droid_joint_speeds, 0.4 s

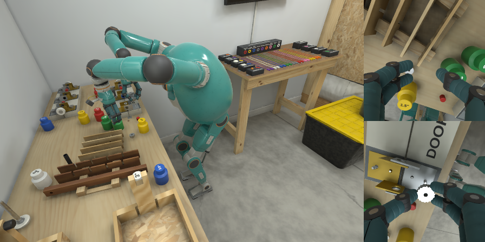R joints 134 48 -86 119 -70 78 78, 361 -10 956, 1 0 -100, -94 -33 -1, 17, tips 0 -17 145, 12 16 146, -12 17 147. L joints 135 73 -99 107 -68 82 -12, 486 198 977, 0 0 -100, 36 -93 0, 34, tips 0 26 146, 12 -25 146, -12 -25 146. Torso joints 401. Base. Camera 434 991 1443, -27 -77 -57, -92 38 -7

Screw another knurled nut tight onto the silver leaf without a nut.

[-0.03, -0.02, -0.11, 0.04, -0.09, -0.11, 0.30, 0.99, 0.000, 0.000, 0.000, 0.000, 0.000, 0.000, 0.000, 0.000, 0.000, 0.00, 0.00, 0.00, 0.00, 0.00, 0.00, 0.00, 0.73, 0.000, 0.000, 0.000, 0.000, 0.000, 0.000, 0.000, 0.000, 0.000, 0.001, 0.000, 0.000, 0.000]
